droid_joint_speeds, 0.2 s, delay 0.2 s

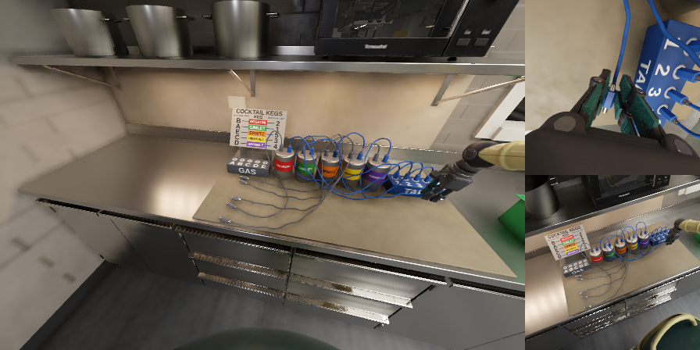R joints 144 54 10 89 -57 -51 108, 768 -623 95, 22 3 -98, 95 -23 20, 18. Torso joints 661. Base. Camera 137 10 604, 80 10 -60, 13 -99 0

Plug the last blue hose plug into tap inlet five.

[0.31, 0.11, -0.22, 0.20, -0.26, 0.44, 0.70, 1.00, 0.000, 0.000, 0.000, 0.00]
